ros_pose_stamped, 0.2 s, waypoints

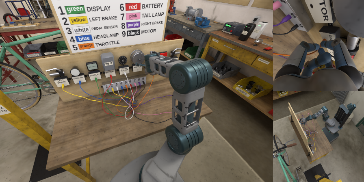R 611 -319 192, 57 -45 -68, -8 -86 50, 1, tips 0 -8 156, 22 0 158, 0 12 156, 23 0 98. Base. Head -27 43. Camera 13 125 670, 64 -34 -69, -46 -89 0
pose: {position: {x: 0.6108, y: -0.3185, z: 0.1922}, orientation: {x: 0.917, y: 0.040, z: 0.300, w: 0.260}}
gripper: {position: 0.0011}
thumb: {thumb_x: 0.0000, thumb_y: -0.0085, thumb_z: 0.1564}
index: {index_x: 0.0223, index_y: 0.0000, index_z: 0.1576}
middle: {middle_x: 0.0000, middle_y: 0.0116, middle_z: 0.1558}
ring: {ring_x: 0.0235, ring_y: 0.0000, ring_z: 0.0982}
base: {forward: 0.0000, left: 0.0000, turn_left: 0.000}
head: {pan: -0.479, tilt: 0.758}

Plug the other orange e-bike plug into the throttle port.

pose: {position: {x: 0.6005, y: -0.3188, z: 0.1911}, orientation: {x: 0.918, y: 0.040, z: 0.299, w: 0.259}}
gripper: {position: 0.0000}
thumb: {thumb_x: 0.0000, thumb_y: -0.0077, thumb_z: 0.1559}
index: {index_x: 0.0225, index_y: 0.0000, index_z: 0.1572}
middle: {middle_x: 0.0000, middle_y: 0.0093, middle_z: 0.1549}
ring: {ring_x: 0.0234, ring_y: 0.0000, ring_z: 0.0981}
head: {pan: -0.476, tilt: 0.757}
